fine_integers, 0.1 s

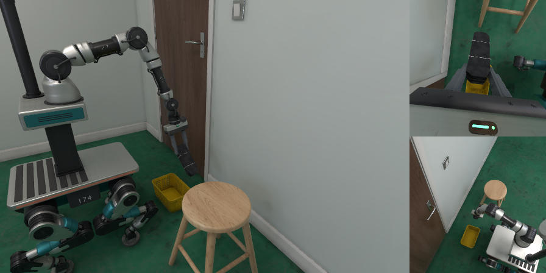R 527 -161 470, 12 -19 -97, -99 -4 -11, 57. Camera -41 -1198 1120, 52 74 -43, 82 -57 2
52736,-16093,46989,21994,-21417,3357,5693

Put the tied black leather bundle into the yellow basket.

51385,-11462,41994,22751,-21938,2615,4710
